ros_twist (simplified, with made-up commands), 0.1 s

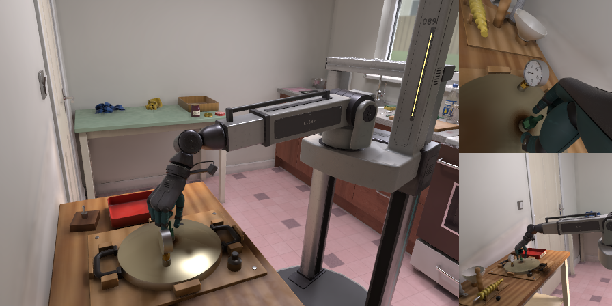R 700 -100 935, -1 1 -100, 93 36 -1, 17, tips 15 22 121, 15 73 123, 6 35 81, -8 31 76, -18 31 68. Base. Camera 1066 520 1413, -63 -69 -35, -75 67 3

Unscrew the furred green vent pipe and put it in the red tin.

twist: {linear: {x: 0.000, y: 0.000, z: 0.000}, angular: {x: -0.01, y: -0.02, z: -1.93}}
gripper: {position: 0.017}
thumb: {thumb_x: 0.000, thumb_y: 0.000, thumb_z: 0.000}
index: {index_x: 0.000, index_y: 0.000, index_z: 0.000}
middle: {middle_x: 0.001, middle_y: 0.004, middle_z: 0.011}
ring: {ring_x: 0.000, ring_y: 0.000, ring_z: 0.000}
little: {little_x: 0.000, little_y: 0.000, little_z: 0.000}
cmd_vel: {linear: {x: 0.000, y: 0.000}, angular: {z: 0.00}}
